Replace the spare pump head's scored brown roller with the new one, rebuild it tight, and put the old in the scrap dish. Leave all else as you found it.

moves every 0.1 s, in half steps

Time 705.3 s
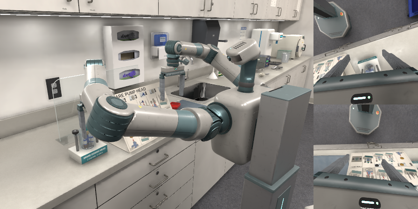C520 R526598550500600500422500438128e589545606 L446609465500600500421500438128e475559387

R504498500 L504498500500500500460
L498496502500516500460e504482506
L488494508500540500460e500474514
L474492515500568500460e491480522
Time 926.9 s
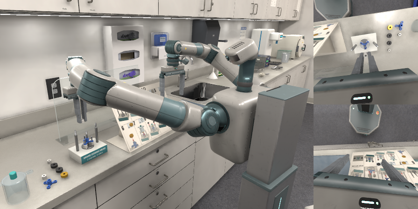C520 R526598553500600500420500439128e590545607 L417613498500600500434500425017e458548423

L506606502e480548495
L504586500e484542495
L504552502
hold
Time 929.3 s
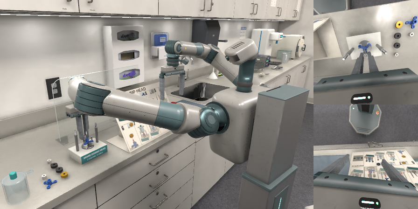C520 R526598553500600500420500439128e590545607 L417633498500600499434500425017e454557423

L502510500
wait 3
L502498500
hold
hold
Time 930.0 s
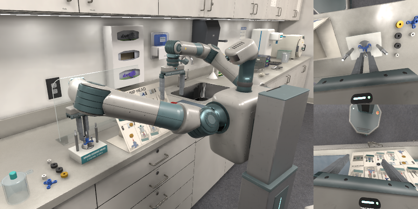C520 R526598553500600500420500439128e590545607 L417634498500600499434500425017e454557423

hold
L502498500500500500510
hold
hold
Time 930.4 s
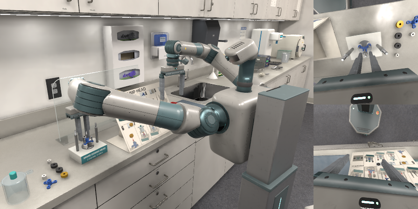C520 R526598553500600500420500439128e590545607 L417634498501600499434500425027e454557423

hold
L504486500
L504460500500500502500
L504432500
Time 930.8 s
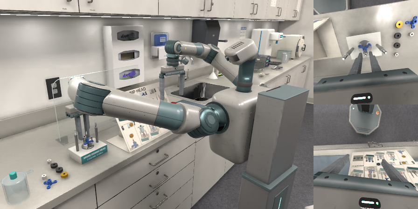C520 R526598553500600500420500439128e590545607 L417633498501600499434500425027e454557423

L504404500
L504388500
L504380500
L502380498500500500503
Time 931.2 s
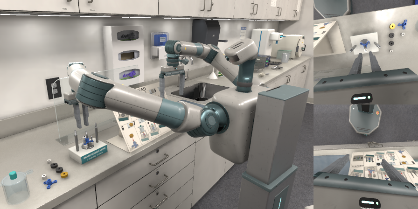C520 R526598553500600500420500439128e590545607 L417615499500600500434500425027e457550423

L494384492
L475406481
L446458462
L419516444
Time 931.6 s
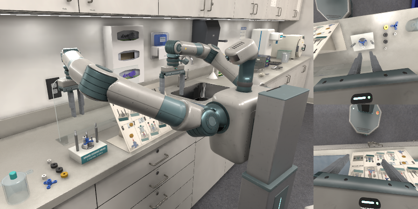C520 R527598553500600500420500439128e590545607 L412602495500600500434500425030e459545425

L401562431
L390584425
L390592423
L394596427500502502500
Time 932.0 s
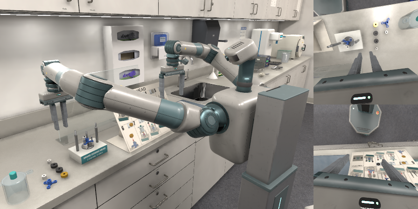C520 R526598552500600500420500439128e590545607 L395615484501600500434501425030e456552425

L407600434
L425606447
L450610462
L473608477
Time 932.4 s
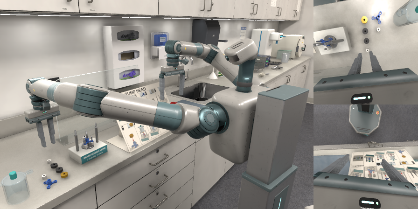C520 R526598553500600500420500439128e590545607 L384630477501600500434501425030e452560426

L489594488
L498570496
L502542500
L502518500500500502500
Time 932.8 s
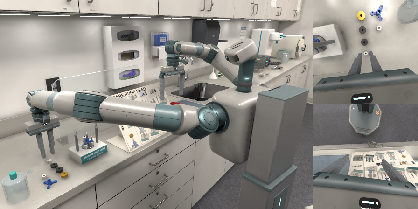C520 R526598553500600500420500439128e590545607 L382643475501600500434500425030e451565426

hold
L504498500
hold
hold
L504514500
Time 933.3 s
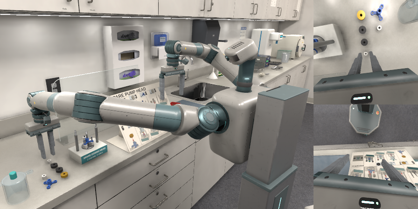C520 R526598553500600500420500439128e590545607 L382644475500600500434500425030e451565426

L504530500
L506540500
L504540500
L504532500
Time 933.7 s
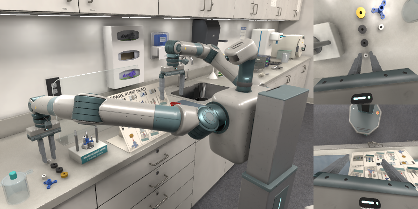C520 R526598553500600500420500439128e590545607 L382650475500600500434500425030e450567426

L504522500
hold
L504504498500500500481
hold
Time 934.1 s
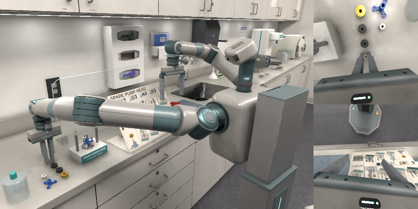C520 R526598553500600500420500439128e590545607 L382653476500600500434500425015e450568426

hold
hold
L504496500500500502493
hold
hold
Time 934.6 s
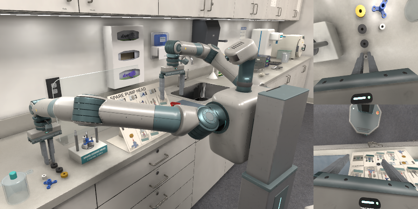C520 R526598553500600500420500439128e590545607 L382653475500600500434499425016e450568426

hold
hold
L502468500
L502438500
L502406500
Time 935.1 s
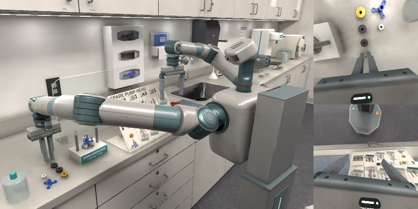C520 R526598553500600500420500439128e590545607 L382650476500600500434499425016e450567425

L504390500
L506382500e507466512
L510380502500498498500
L526384509500488498500
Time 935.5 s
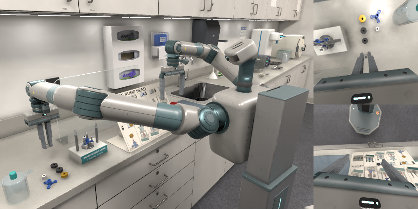C520 R526598553500600500420500439128e590545607 L382630476500600500434500425016e452562425

L547390518500472498500
L578402534500450500500
L606412545498430500500
L627420554500418500500
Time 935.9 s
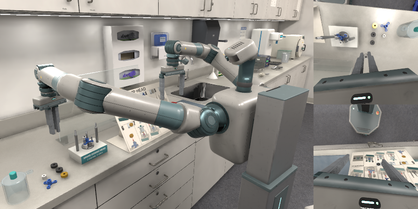C520 R526598553500600500420500439128e590545607 L394615481499600500456499410016e455555423

L637424558500410498500
L641428561500408498500
L639434562500408496500
L631456558500414498500
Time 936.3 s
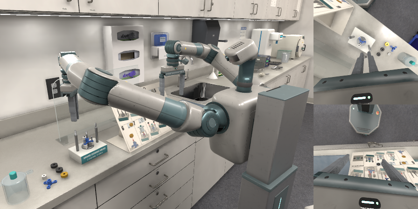C520 R526598553500600500420500439128e590546607 L412605490499600499498499400016e460546420

L616488551502424498500
L584538534502446498500
L549578520e488526495
L522606507
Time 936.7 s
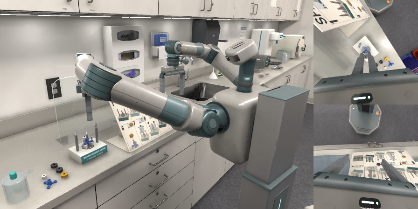C520 R527598553500600500420500439128e590546607 L427609496499600499532500405016e463542419

L508614502
L504600500
L506578500
L506548500
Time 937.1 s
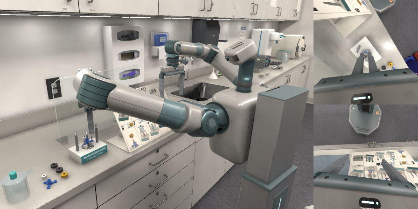C520 R526598553500600500420500439128e590546607 L427624496500600500533500405016e459549418

hold
hold
hold
hold
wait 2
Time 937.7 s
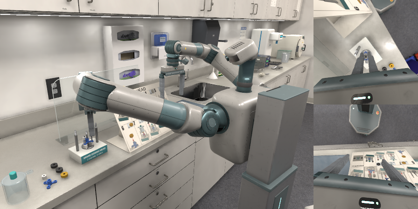C520 R526598553500600500420500439128e590546607 L427627496500600500532500405016e459551418

hold
L502500500
L502504500500498500500
L502508500
L504510500
L504510500
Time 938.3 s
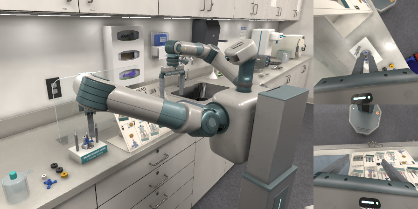C520 R526598553500600500420500439128e590546607 L427629496500600500533500406016e459551418

L504512500
L502512500
L502512500
L502510500
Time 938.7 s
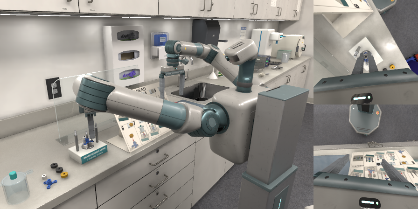C520 R526598553500600500420500439128e590546607 L427631497500600500533500406016e458552418

L504512500
L504512498
L504512498
L502512498
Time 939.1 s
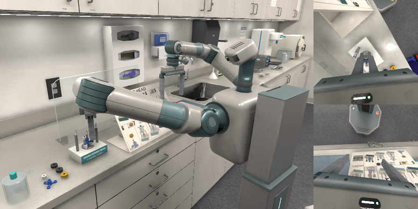C520 R526598553500600500420500439128e590546607 L427633497500600500533500406016e458553418

L502510500
hold
L502502500
hold
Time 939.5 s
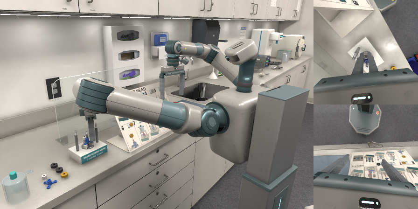C520 R526598553500600500420500439128e590545607 L427634497500600500533500406016e458553418

hold
L502500500500500500511
hold
hold
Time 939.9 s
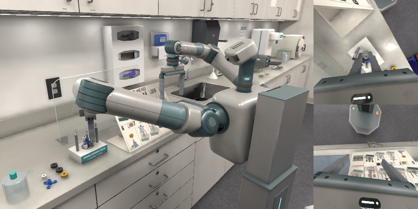C520 R526598553500600500420500439128e590546607 L427635497500600500533500406027e458553418

hold
L504480500
L504454500
L504422500
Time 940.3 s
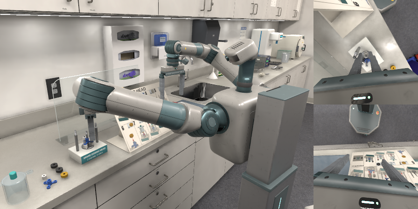C520 R526598553500600500420500439128e590546607 L427631497500600500533500406027e458552418

L504398500
L504384500e516460507
L504378500
L500380494500502500503
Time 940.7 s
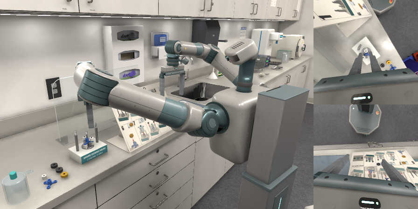C520 R526598553500600500420500439128e590545607 L427614497500600500533500406027e461546418

L493386486500506500500
L476416463500518500500
L455464434498540500500
L434514407498558500500
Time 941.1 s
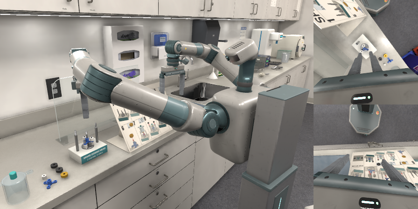C520 R527598553500600500420500439128e590545607 L423602491500600500522500402030e463543417

L419552392498568500500
L413570384500572500500
L412576382500572502500
L412578382498574502500
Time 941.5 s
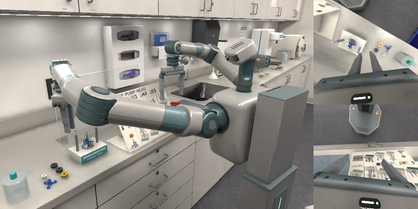C520 R526598552500600500420500439128e590545607 L409613473501600501483501401030e461558408

L412578382498572502500
L415580384498572502500
L417584386498572502500
L429590401498564502500
